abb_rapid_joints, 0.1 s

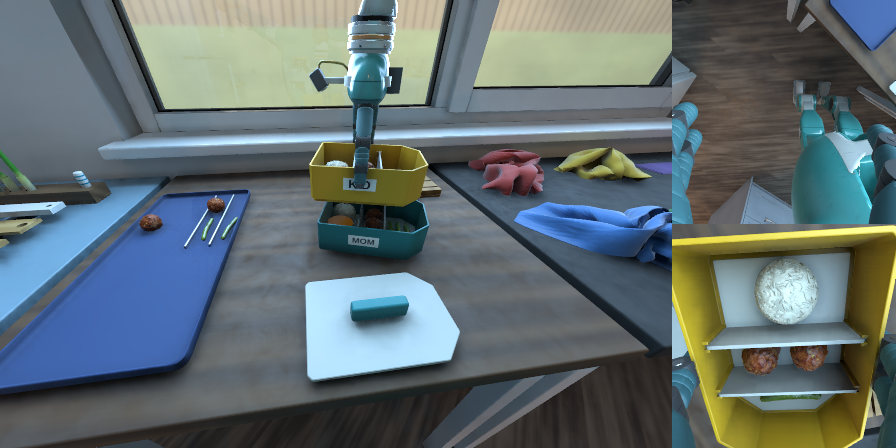R joints 60 87 -56 113 90 -80 94, 399 -362 131, 0 1 -100, 61 -80 -1, 121, tips 0 -69 146, 12 69 147, -12 69 147. L joints 125 88 -73 121 -50 104 -24, 298 239 424, 0 0 -100, 0 -100 0, 126, tips 0 75 145, 12 -74 147, -12 -74 147. Torso joints 477. Base. Head -46 36. Camera 169 -63 267, 57 -58 -58, -72 -70 0
T_ROB_R: MoveAbsJ [59.8,86.8,-55.7,113.0,90.2,-80.3,93.8], vmax, fine, tool0;
T_ROB_R: g_MoveTo 120.9;
T_ROB_R: Set_thumb [0.0,-68.8,146.1];
T_ROB_R: Set_index [11.5,69.3,146.9];
T_ROB_R: Set_middle [-11.5,69.2,146.9];
T_ROB_L: MoveAbsJ [125.3,87.8,-73.0,121.1,-50.0,103.9,-23.7], vmax, fine, tool0;
T_ROB_L: g_MoveTo 126.1;
T_ROB_L: Set_thumb [0.0,75.1,145.4];
T_ROB_L: Set_index [11.5,-74.1,146.5];
T_ROB_L: Set_middle [-11.5,-74.1,146.5];
Set_torso [477.3];
Set_base [0.0,0.0,0.0];
Set_head [-45.8,35.6];

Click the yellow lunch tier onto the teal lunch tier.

T_ROB_R: MoveAbsJ [57.3,88.5,-55.8,118.4,89.3,-77.9,100.3], vmax, fine, tool0;
T_ROB_R: g_MoveTo 106.5;
T_ROB_R: Set_thumb [0.0,-48.6,150.4];
T_ROB_R: Set_index [11.5,53.0,150.9];
T_ROB_R: Set_middle [-11.5,52.1,151.0];
Set_base [0.0,0.1,0.0];
